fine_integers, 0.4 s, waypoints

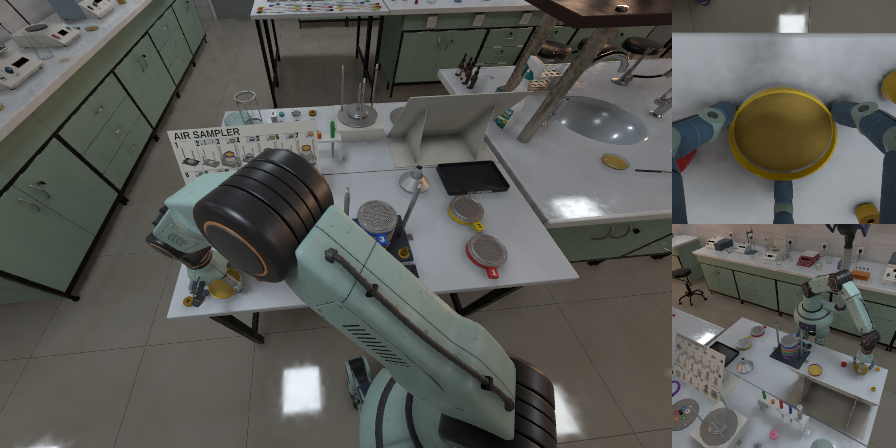R 351 457 19, 0 1 -100, 59 80 1, 86, tips 0 -52 147, 44 26 147, -44 25 147. Base. Head -12 56. Camera 42 195 679, 55 -12 -83, -21 -98 0
35096,45710,1884,-9808,-29809,-196,8611,0,-5156,14686,4420,2561,14685,-4400,2479,14672,0,0,0,-2102,9765

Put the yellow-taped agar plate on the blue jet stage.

34854,44534,4158,-9806,-29811,-197,6843,0,-3952,14591,2855,1601,14444,-2818,1565,14472,2,2,0,-2098,9765
